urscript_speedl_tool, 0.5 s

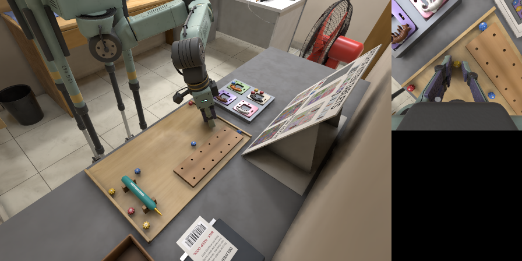R 66 487 518, 30 95 5, 16 0 -99, 22. Base. Camera 520, 2 72 69, 100 -3 0

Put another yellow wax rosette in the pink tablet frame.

speedl(in_tool([0.000, 0.000, 0.000, 0.00, 0.00, 0.00]), a=5)
rq_move(231)
set_base([0.000, 0.000, 0.000])
